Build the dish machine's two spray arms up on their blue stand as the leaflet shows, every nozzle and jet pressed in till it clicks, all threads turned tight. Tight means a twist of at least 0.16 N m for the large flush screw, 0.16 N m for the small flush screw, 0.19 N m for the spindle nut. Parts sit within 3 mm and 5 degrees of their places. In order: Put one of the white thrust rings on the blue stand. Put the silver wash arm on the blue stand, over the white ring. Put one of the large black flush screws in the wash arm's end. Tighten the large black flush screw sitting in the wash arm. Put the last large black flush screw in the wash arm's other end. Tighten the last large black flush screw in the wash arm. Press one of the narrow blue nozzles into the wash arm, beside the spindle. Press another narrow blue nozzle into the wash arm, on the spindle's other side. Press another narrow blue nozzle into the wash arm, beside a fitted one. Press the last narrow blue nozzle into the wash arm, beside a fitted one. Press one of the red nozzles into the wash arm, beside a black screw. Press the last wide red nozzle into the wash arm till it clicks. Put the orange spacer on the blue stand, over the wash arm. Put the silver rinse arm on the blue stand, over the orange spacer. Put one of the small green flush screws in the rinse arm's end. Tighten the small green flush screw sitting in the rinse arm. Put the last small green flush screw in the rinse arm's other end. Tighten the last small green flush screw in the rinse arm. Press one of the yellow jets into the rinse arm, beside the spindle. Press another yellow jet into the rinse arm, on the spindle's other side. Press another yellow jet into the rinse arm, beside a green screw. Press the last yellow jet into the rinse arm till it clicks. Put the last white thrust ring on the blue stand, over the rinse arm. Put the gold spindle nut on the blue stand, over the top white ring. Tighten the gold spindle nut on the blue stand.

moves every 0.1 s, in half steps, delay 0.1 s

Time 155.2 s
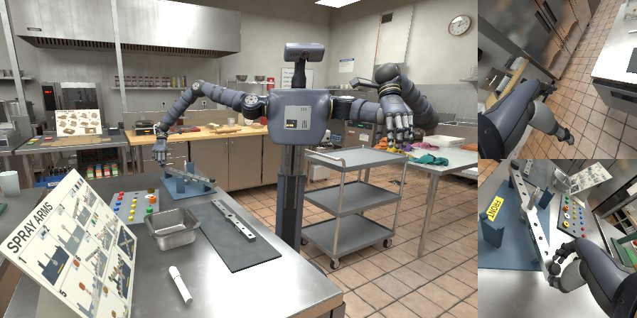C515 R396603601499600500524500403033t515523624i524570625m506571625r490540566l479539560e446504618 L612538443500600500516500599096t515512623i521394624m504394625r487393622l472396602e679529500

R500500500502398499500
R498500501500400500500
R498500501500400500500
R498500501502408499500
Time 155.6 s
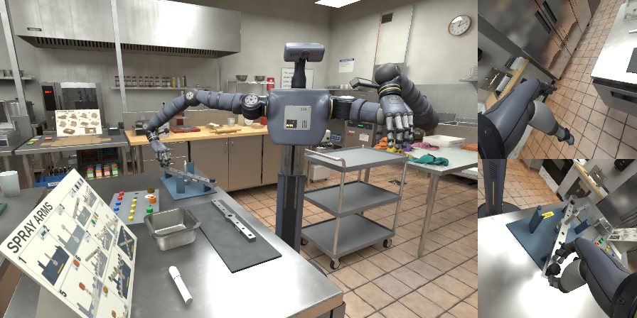C515 R396603601500600500589500455033t515523624i524570625m506571625r490540566l479539560e439515607 L612538443500600500516500599096t515512623i521394624m504394625r487393622l472396602e679529500

R497500500502446499500
hold
R500500500500498500500
hold
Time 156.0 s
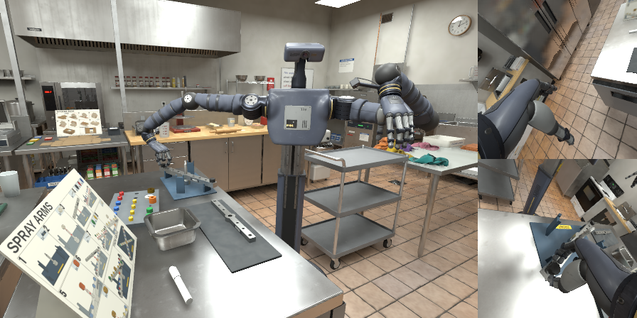C515 R396603602500600500595500469033t515523624i524570625m506571625r490540566l479539560e438517604 L612538443500600500516500599096t515512623i521394624m504394625r487393622l472396602e679529500

hold
R502500499500502500500t500504500i500496500m500495500
R502502499500504500500
R500500500500504500500t500504500i500496500m500495500
R500500500500504500500t501500500i500501500m500499500
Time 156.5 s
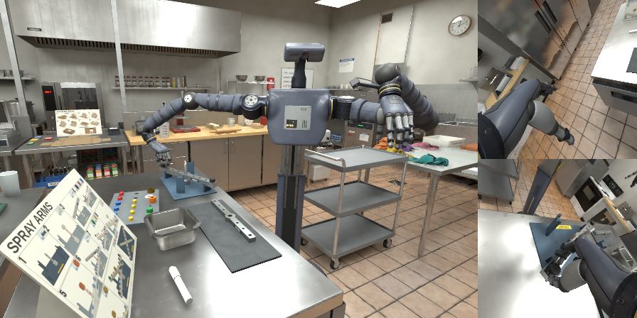C515 R396603601500600501595500467026t515525624i524567625m506566625r490540566l479539560e438517604 L612538443500600500516500599096t515512623i521394624m504394625r487393622l472396602e679529500

R502500499500508500500t501508498i499497499m500497498r500500499l500500499
R502500499500516500500t502519495i499492498m500492497r500500497l501500497
R502500499500548500500t503529490i498486496m500487495
R502500499498582501500t503530489i499487496m499487495r500500497l501501497e519470541
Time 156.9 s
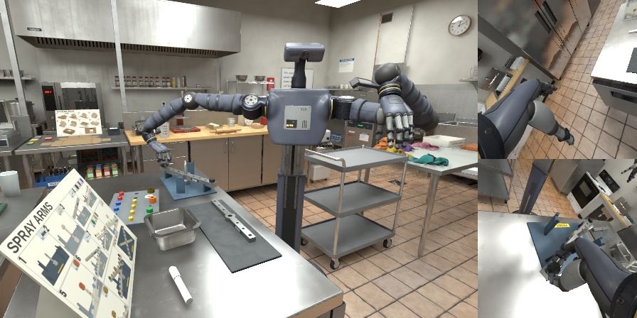C515 R396603601500600501590500457021t515528624i523564624m506564624r490540564l479539558e439516606 L612538443500600500516500599096t515512623i521394624m504394625r487393622l472396602e679529500

R503500498498598501500i498487496m499487495r500500497l501501497
R503500498500602500500t503527490i498488496m499488495
R502498496500602500500t503524492i498490497m500490496r500500497l500500498
R501498494500602500500t503520494i499492498m500491497r500500497l500500498
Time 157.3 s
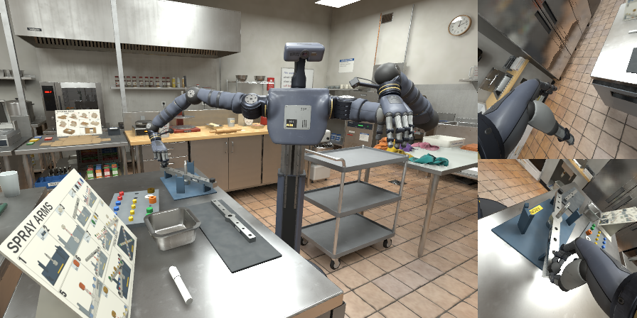C515 R396603601500600501539501408020t515529624i523563624m506563624r490540561l479540555e444505617 L612538444500600500516500599096t515512623i521394624m504394625r487393622l472396602e679529500

R501500494498602501500t503517495i500494499m500493498l500500498
R502500496498602501500t503515496i500495499m500494498r500501497l500501498
R502500496500602500500t502513497i499496499m500495498
R501500494500602500500t502511497i499497499m500496498l500501499
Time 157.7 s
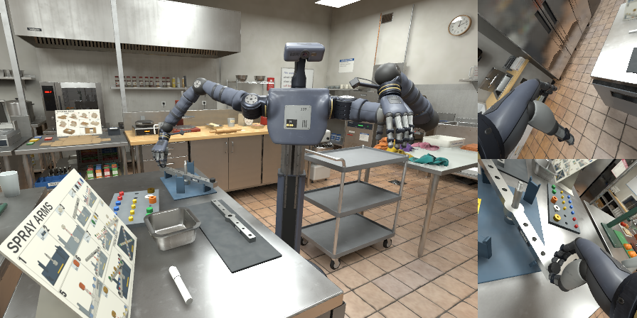C515 R396603601500600500464500407020t514528624i524563625m506563625r490540558l479540552e453494626 L612538443500600500516500599096t515512623i521394624m504394625r487393622l472396602e679529500

R499500496501600502500t503510498i499498500r500501499l500501499
R499500496501598502500t503509498m500497499
R499500496500598500500t503511497i500498499m500496499r499502499e552544574
R499500496499594498500e533556555
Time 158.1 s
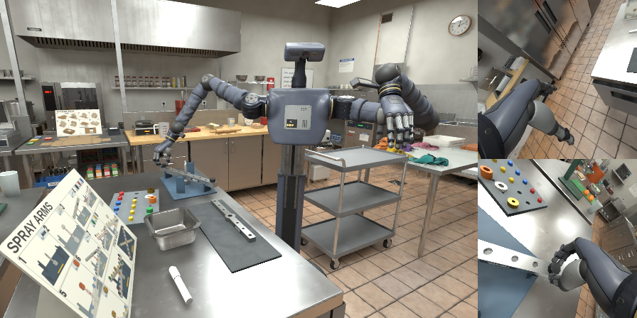C515 R396603601500600500406501465021t514528624i523564625m506564625r490542556l478541551e463496639 L612538443500600500516500599096t515512623i521394624m504394625r487393622l472396602e679529500

R498500497500564500500
R499498496501526502500t503512497i499496499m500494498
Rt503515496i499495499m500493497
Rt503516496i499494499m500492497
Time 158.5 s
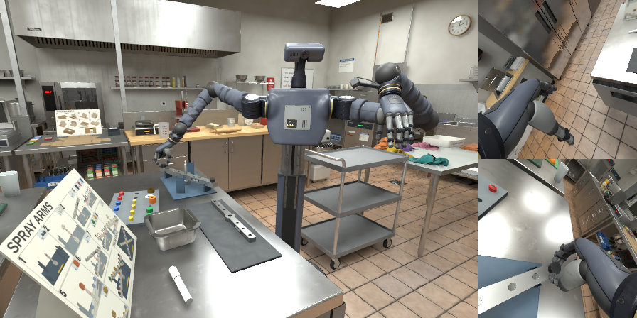C515 R396603601500600500400500493021t515528624i523564625m506564625r490543556l478541551e465502643 L612538443500600500516500599096t515512623i521394624m504394625r487393622l472396602e679529500

Rt504518495i499493498m500491497
R499500496500504500500t505528490i498488496m499487494
R499500496500512500500t505532487i498486495m499484493
R498500494500524500500t505534485i498484494m499483492
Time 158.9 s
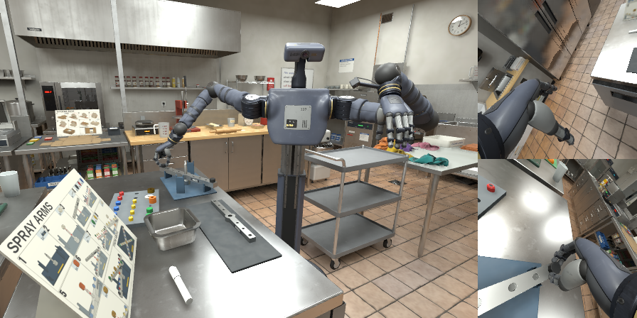C515 R396603601500600500400500498019t515529624i523563625m505564625r490543556l478541551e465503643 L612538443500600500516500599096t515512623i521394624m504394625r487393622l472396602e679529500

R497500495500534500500t505533486
R497500495500540500500
R497500495500542500500
R497500495500544500500
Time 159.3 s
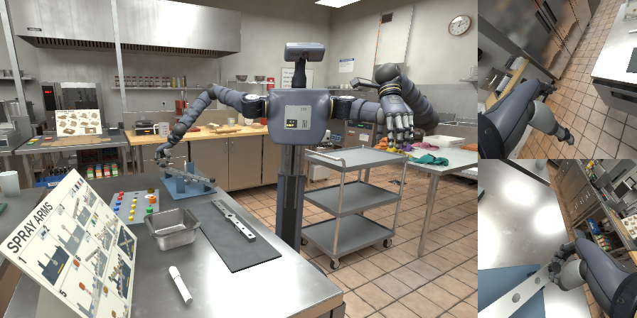C515 R396603601500600500402500522019t514529624i524562625m505564625r490543556l478541551e462506642 L612538443500600500516500599096t515512623i521394624m504394625r487393622l472396602e679529500

R498500497500544500500
R498500497500544500500
R496500498501542502500t510533486m500482492
R496498498501542502500
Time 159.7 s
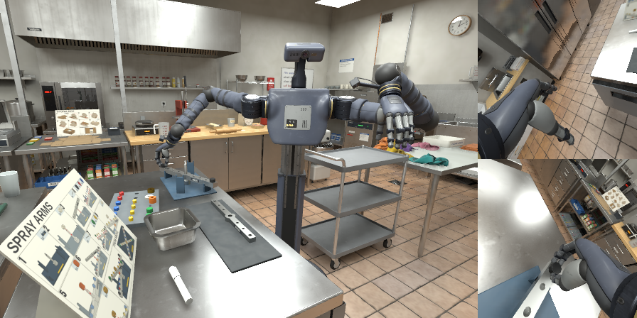C515 R396603600500600500416500555018t510529624i524561624m506564625r490543556l478541551e458509639 L612538443500600500516500599096t515512623i521394624m504394625r487393622l472396602e679529500

R497498500500544500500
R497500500500544500500t513534485i497487495m499481491
R499500498500544500500
R499498498500546500500t516534485
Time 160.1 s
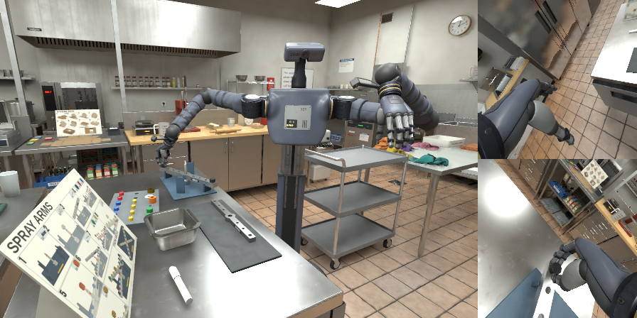C515 R395603600500600500438500578018t508530623i524561624m507565625r490543556l478541551e454512634 L612538443500600500516500599096t515512623i521394624m504394625r487393622l472396602e679529500

R499498498500544500500e482520481
R499500498500530500500
R499500498t519534485i497487495m498479491
hold
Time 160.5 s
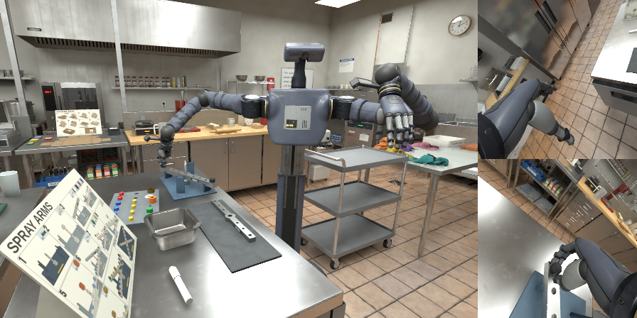C515 R395603601500600500455500589018t509530623i524561624m506566625r490543556l478541551e451515631 L612538443500600500516500599096t515512623i521394624m504394625r487393622l472396602e679529500

Rt519534485m499479490
hold
Rt494521490m501482492
Rt491509496i499488496m499485494
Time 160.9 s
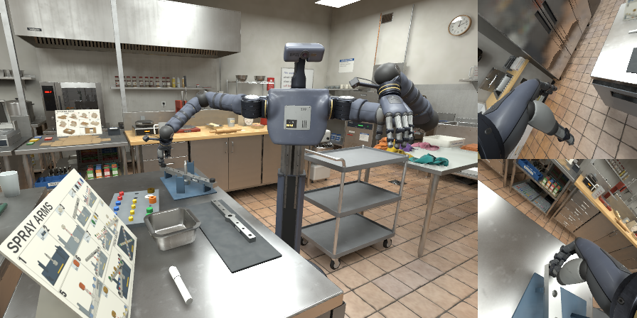C515 R394604602500600501456499590000t528552616i522558623m507559623r490543556l478541551e451515631 L611537444500600500516500599096t515512623i521394624m504394625r487393622l472396602e679529500

R506496488500504500500t491508497m498487495
R508498490500520500500t492507498i500489497
R508498487499530498500t491506499m498487495 L505502497
R509498489499520498500t491502500i499490497m499488496 L503502498
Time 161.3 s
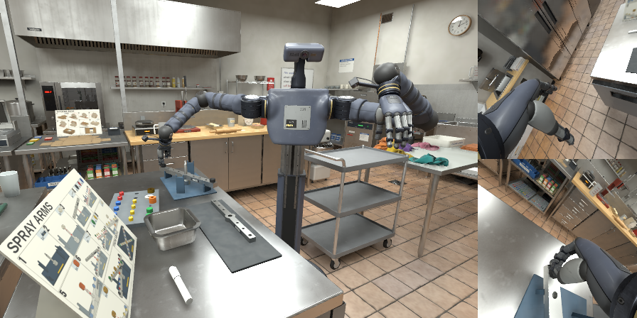C515 R394603602500600501468499595000t527552617i523558624m506559625r490543556l478541551e450516629 L612538444500600500516500599096t515512623i521394624m504394625r487393622l472396602e679529500

Rt491499501i499492498m499489496
Rt490495502i499494498m499491496
R509500489t490492504i500496499m500493498
Rt489489504i500497499m500495498
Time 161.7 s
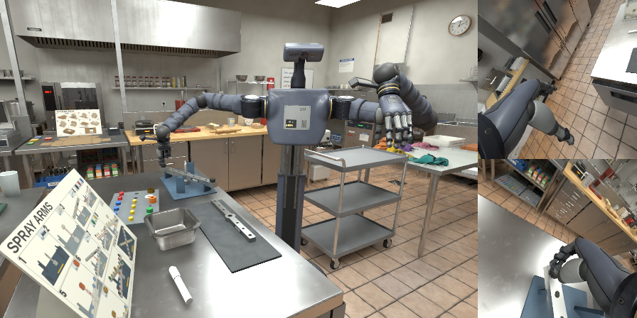C515 R394603602500600501471499596000t526551618i523558625m506560626r490543556l478541551e449516629 L612538444500600500516500599096t515512623i521394624m504394625r487393622l472396602e679529500

Rt489488505i500498499r500500501 L504502495
Rt489487505r500500502l501500501
R503498498500500500500i500498500m500495498r500499503l501499502
Rl501499503
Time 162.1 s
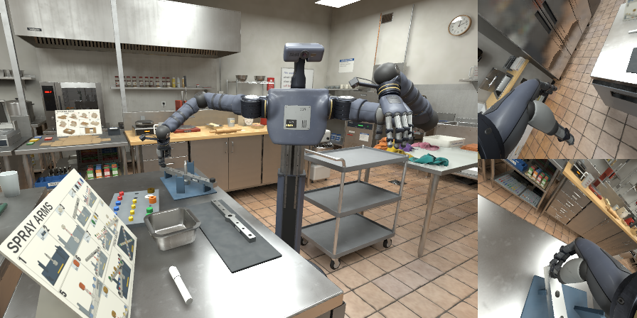C515 R393603602500600501471499596000t525548619i523559625m506560626r490542558l479541552e449516629 L612538444500600500516500599096t515512623i521394624m504394625r487393622l472396602e679529500

Rr500499502
hold
Rt491490504i500498499r500500501
Rt491488504i500500499m500498499r500500501l500500501
Rt491482505i501506500m500504500r500499503l500500502
Rt490476504i500511500m500510499r500499505
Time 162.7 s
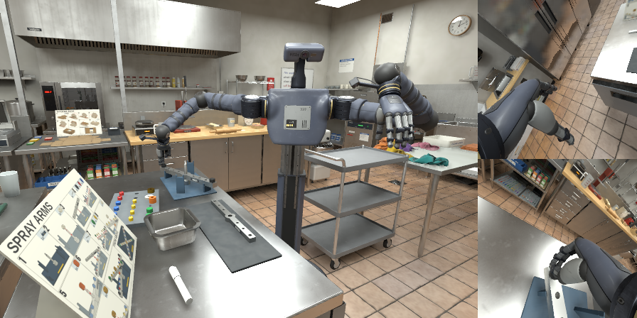C515 R393603602499600501471499596000t525548620i523559625m507560626r490541560l479540555e449516629 L612538444500600500516500599096t515512623i521394624m504394625r487393622l472396602e679529500

Rt490475504i500511500m499511499r500499505
Rt489477503r500499503l500500502
Rt493487500m500503500r500500502
Rt499497500
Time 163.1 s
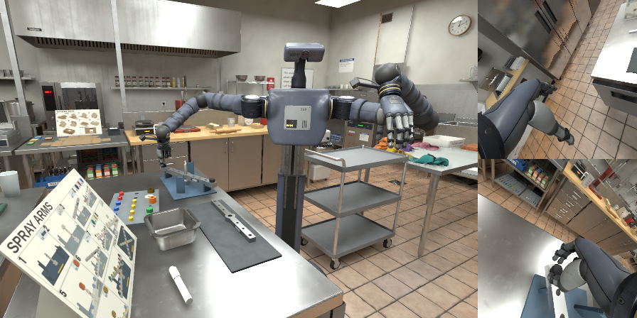C515 R394603601500600501471499596036t513520624i523571625m506571625r490540566l478540557e449516629 L613538443500600500516500599096t515512623i521394624m504394625r487393622l472396602e679529500

R498500501500498500500t501502500l500500501
R500502497499470498500t502504500
R504502492499430498500
R507500493500406500500
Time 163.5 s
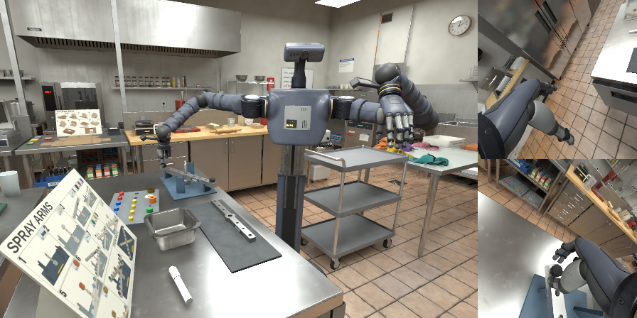C515 R394603601501600500448500585034t514522624i523571625m507571625r490540566l478540558e452513632 L612538443500600500516500599096t515512623i521394624m504394625r487393622l472396602e679529500

R508500497498400501500l501499501e550470551
R504500499498398501500e554470550
R502500499500398500500
R502500499500398500500
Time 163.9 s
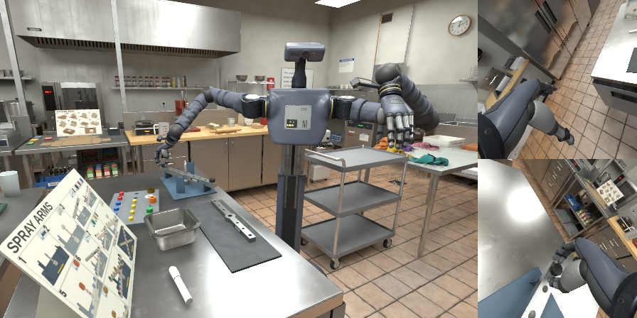C515 R395603600500600501406500535033t515522624i523571625m507571625r490540567l479539559e462506642 L612538443500600500516500599096t515512623i521394624m504394625r487393622l472396602e679529500

R503500500497400500500
R504498502498402501500
R501498502498402501500
R498500501498402501500
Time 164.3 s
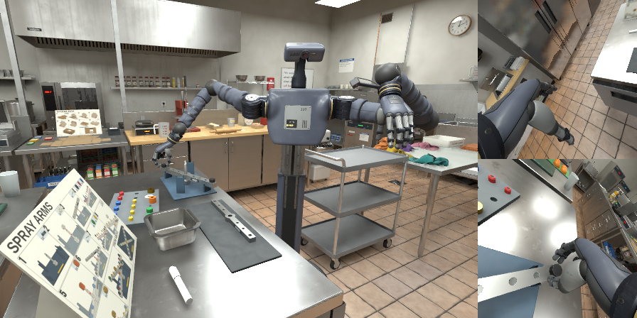C515 R396603600500600501412500453033t515522624i523571625m507571625r490540567l479539559e461494637 L612538443500600500516500599096t515512623i521394624m504394625r487393622l472396602e679529500

R498500501500400500500
R500500503499400498500e456516455
R502502503499400498500
R502500503499426498500
